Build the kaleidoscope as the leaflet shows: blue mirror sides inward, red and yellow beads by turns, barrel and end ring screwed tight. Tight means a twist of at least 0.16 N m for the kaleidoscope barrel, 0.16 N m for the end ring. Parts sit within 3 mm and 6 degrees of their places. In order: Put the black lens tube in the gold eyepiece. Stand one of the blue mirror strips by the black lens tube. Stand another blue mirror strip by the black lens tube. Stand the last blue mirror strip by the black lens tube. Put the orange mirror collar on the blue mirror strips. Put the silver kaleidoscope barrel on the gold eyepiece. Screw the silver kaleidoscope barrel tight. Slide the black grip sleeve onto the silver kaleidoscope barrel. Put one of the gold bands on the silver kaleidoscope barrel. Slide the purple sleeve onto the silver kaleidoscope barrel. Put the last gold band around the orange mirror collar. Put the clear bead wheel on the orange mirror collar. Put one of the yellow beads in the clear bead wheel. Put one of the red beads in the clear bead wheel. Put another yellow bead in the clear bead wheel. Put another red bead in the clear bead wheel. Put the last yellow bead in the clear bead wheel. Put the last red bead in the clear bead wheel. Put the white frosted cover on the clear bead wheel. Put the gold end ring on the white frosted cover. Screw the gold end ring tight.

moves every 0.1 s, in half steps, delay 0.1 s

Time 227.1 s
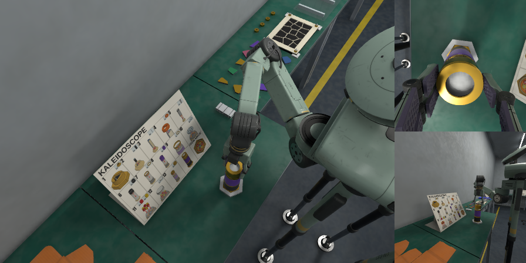C559 R529731353497600495413500550058e557687441

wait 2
R502500500500548500500
R502500500500598500500e531448492
R502500500500616500500e527452490
R502500500500620500500e505474490
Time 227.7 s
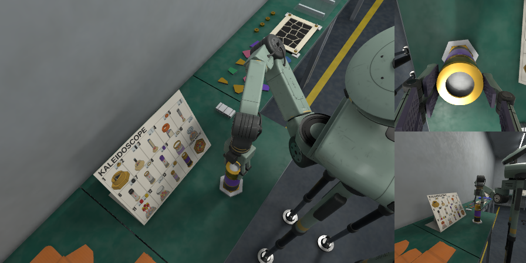C559 R529731353496600497435500576058e560681441

R502500500500618498500e493488490
R502500500500616498500e483496493
R502500500500618500500e475506494
R502500500500620500500e477504492
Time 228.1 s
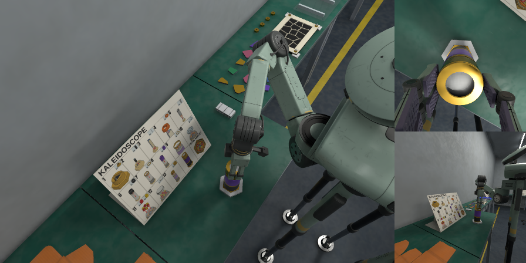C559 R529731353495600501517500599058e560677439

R500500500500620500500e479504493
R500500500500618498500e483500493
R500500500500616498500e489496493
R502500500500618500500e494496494
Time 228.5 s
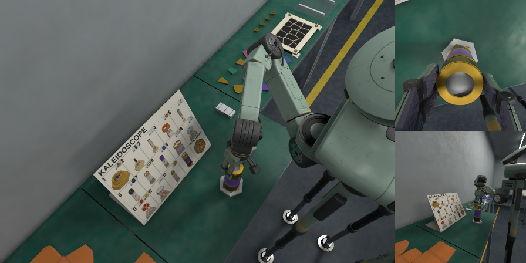C559 R529731353497600504587500549058e556678437

R502500500502620500500e492498497
R500500500500618498500e492504497
R500500500500618498500e494506500
R500500500500618500500e498508502
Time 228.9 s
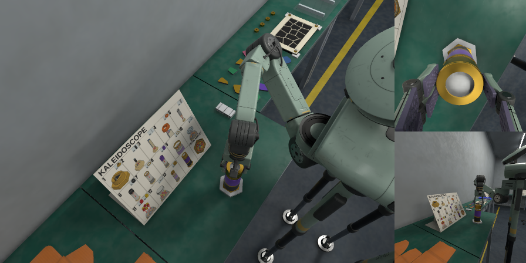C559 R529731353501600505594500465058e554678437

R500500500500620500500e510496503
R500500500500620498500e514494505
R500500500500618500500e513502507
R500500500500620500500e509510507
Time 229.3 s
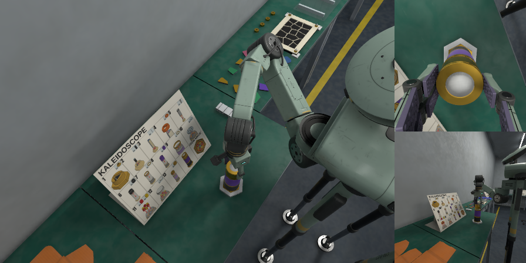C559 R529731353505600502533500405058e556678437

R500500500500618500500e507514510
R500500500500620500500e509510509
R500500500500618500500e513506509
R500500502500620500500e522492504
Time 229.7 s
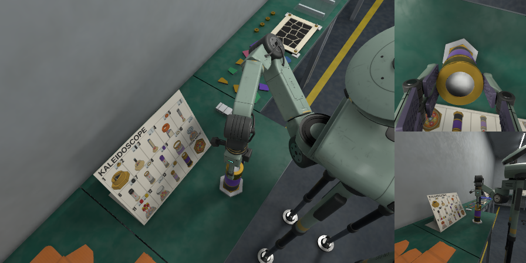C559 R529731353504600497448500415058e558680439

R500500502500620500500
R500500502500612500500e557438488
R502500500500572500500
hold
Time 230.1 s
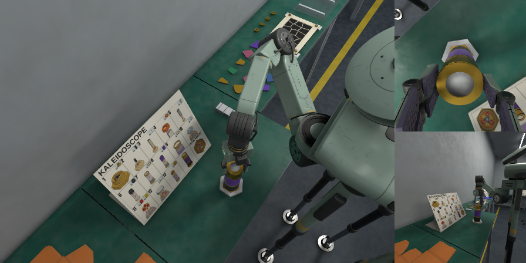C559 R529731353500600495401500484058e566673439

R500500500500504498500
R500500500500500498500
hold
R502500500500500500511
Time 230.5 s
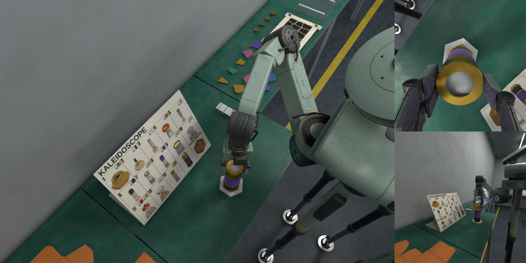C559 R529731353500600495400500495058e568671438

hold
hold
hold
R498500500500492500500
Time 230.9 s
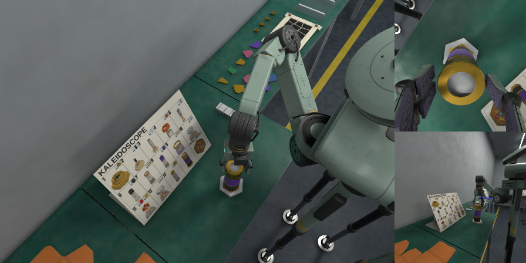C559 R529731353500600495400500495069e568671438

R498498500500454500500
R500498500500412500500e447560512
R500500500502392500500
R500502498502388500500
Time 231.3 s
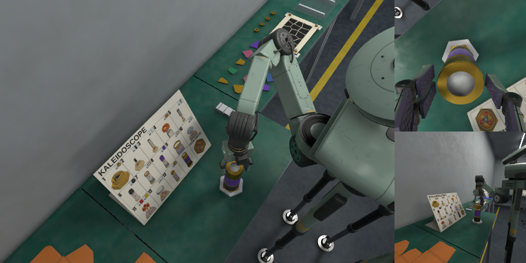C559 R529731353501600495407500463069e563677440

R500500498502386500500e434566497
R500500498500386500500e455540493
R500502500500390502500e481510493
R502500500500388502500e498488494
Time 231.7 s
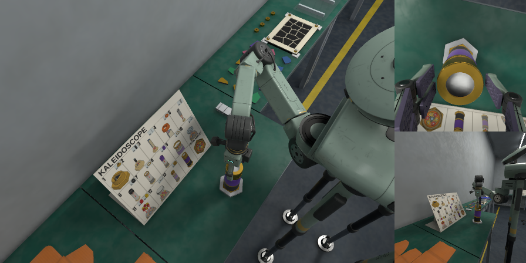C559 R529731353504600498465500406069e550689439

R502500500500390502500e496492494
R500500500500386502500e492498495
R500500500500388500500e494498496
R500500500500388500500e504488498
